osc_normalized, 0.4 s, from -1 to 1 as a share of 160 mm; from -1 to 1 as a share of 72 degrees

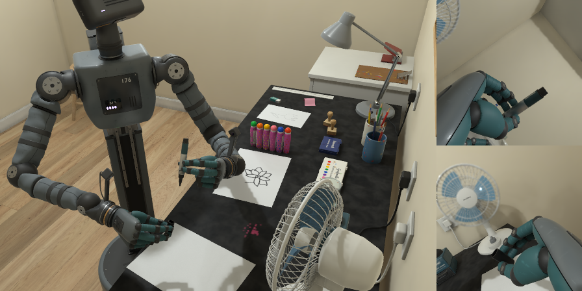R 525 23 152, 17 91 -38, 97 -8 24, 11, tips 16 31 124, 24 57 125, 6 57 125, -10 43 56, -22 42 51. L 474 100 301, -3 -95 31, -93 -8 -35, 10, tips 15 -34 124, 23 -60 125, 6 -59 125, -10 -40 63, -21 -38 55. Camera 1246 -88 880, -78 28 -55, 35 94 -2

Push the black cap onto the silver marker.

[0.001, 0.111, 0.149, 0.097, -0.142, 0.002, 1.00, 0.000, 0.000, 0.000, 0.000, 0.000, 0.000, 0.000, 0.000, 0.000, 0.000, 0.000, 0.000, 0.000, 0.000, 0.000, 0.000, 0.000, 0.000, 0.000, 0.000, 0.000, 1.00, 0.000, 0.000, 0.000, 0.000, 0.000, 0.000, 0.000, 0.000, 0.000, 0.000, 0.000, 0.000, 0.000, 0.000, 0.000]
